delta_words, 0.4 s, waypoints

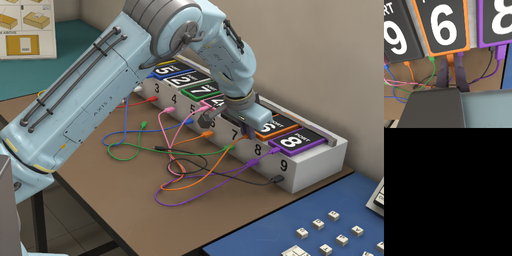R 159 577 1079, 27 94 22, 63 1 -78, 11. Base. Camera 679, 3 47 88, 100 -6 0

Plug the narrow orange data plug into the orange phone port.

R left 1 near 1 tipaway 0 open 10
